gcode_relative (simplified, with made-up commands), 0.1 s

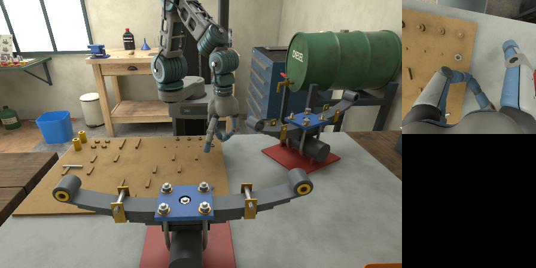R 442 119 67, 0 0 -100, 59 81 0, 0, tips 0 -10 153, 100 0 154, 0 9 154, -100 0 155. Base. Camera 1216 36 487, -89 1 -46, 2 100 -2

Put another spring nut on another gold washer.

G91 G1 X-3.4 Y17.5 Z14.8 A0.2 B0.1 C-6.2 S0.0
